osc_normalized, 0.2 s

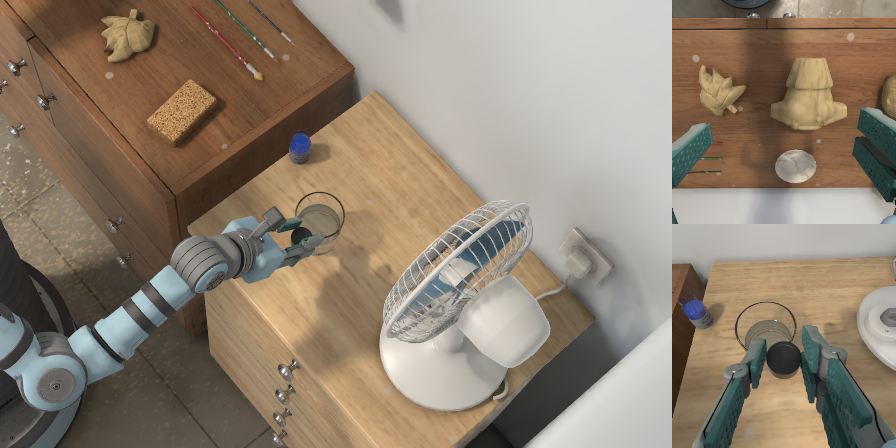R 521 -444 136, 77 -5 -64, -6 -100 0, 33. L 551 212 213, 0 0 -100, 0 100 0, 120. Camera 53 -888 1678, 31 25 -92, 75 -65 8

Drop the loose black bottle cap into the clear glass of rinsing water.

[0.169, 0.051, 0.033, -0.003, -0.007, 0.004, 0.55, 0.000, 0.000, 0.000, 0.000, 0.000, 0.000, -1.00]
